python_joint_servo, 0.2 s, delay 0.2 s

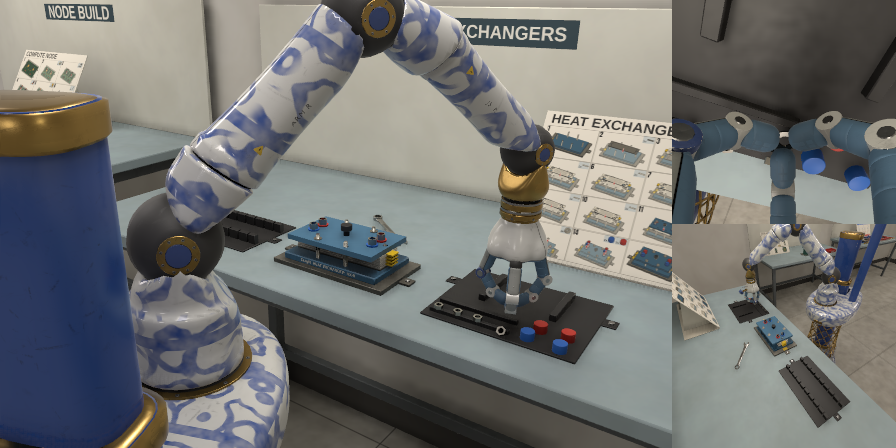R joints 59 37 8 95 -6 48 72, 353 -401 33, 0 0 -100, -52 -85 0, 9, tips 0 -12 132, 11 6 133, -12 6 133. Torso joints 503. Base. Camera -546 -354 496, 91 24 -35, 25 -97 -1
arm.servo_j([1.035, 0.639, 0.131, 1.664, -0.102, 0.840, 1.256])
arm.gripper.move(0.009)
arm.move_thumb(0.000, -0.012, 0.132)
arm.move_index(0.011, 0.006, 0.133)
arm.move_middle(-0.012, 0.006, 0.133)
torso.move(0.503)
base.move(0.000, 0.000, 0.000)

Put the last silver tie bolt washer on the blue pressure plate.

arm.servo_j([0.946, 0.454, 0.174, 1.760, -0.092, 0.936, 1.253])
arm.gripper.move(0.000)
arm.move_thumb(0.000, -0.010, 0.131)
arm.move_index(0.007, 0.004, 0.131)
arm.move_middle(-0.007, 0.005, 0.130)
